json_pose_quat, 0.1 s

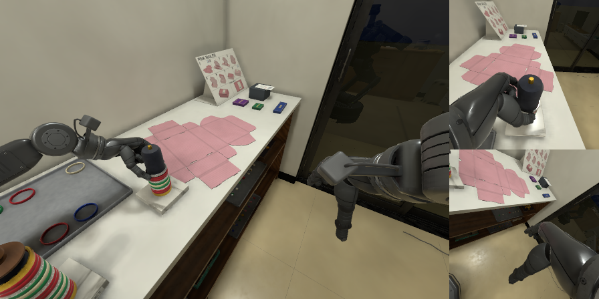R 391 -194 977, 0 0 -100, 100 0 0, 96, tips 15 -12 123, 21 106 124, 4 106 125, -13 107 122, -28 104 102. L 564 200 913, -15 -60 -78, -97 25 0, 36, tips 15 -12 124, 15 -81 125, 6 -44 66, -10 -42 59, -21 -40 53. Base. Camera 177 0 1267, 80 0 -60, 0 -100 0
{"right": {"position": [0.391, -0.194, 0.977], "rotation": [0.001, -0.707, -0.707, 0.001], "gripper": 0.096, "thumb": [0.015, -0.012, 0.123], "index": [0.021, 0.106, 0.124], "middle": [0.004, 0.106, 0.125], "ring": [-0.013, 0.107, 0.122], "little": [-0.028, 0.104, 0.102]}, "left": {"position": [0.564, 0.200, 0.913], "rotation": [0.259, 0.580, -0.746, 0.203], "gripper": 0.036, "thumb": [0.015, -0.012, 0.124], "index": [0.015, -0.081, 0.125], "middle": [0.006, -0.044, 0.066], "ring": [-0.010, -0.042, 0.059], "little": [-0.021, -0.040, 0.053]}, "base": [0.000, 0.000, 0.000]}

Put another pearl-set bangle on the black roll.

{"left": {"position": [0.564, 0.201, 0.911], "rotation": [0.258, 0.580, -0.746, 0.203], "gripper": 0.021, "thumb": [0.015, -0.018, 0.125], "index": [0.015, -0.076, 0.125], "middle": [0.006, -0.045, 0.066], "ring": [-0.010, -0.041, 0.059]}}
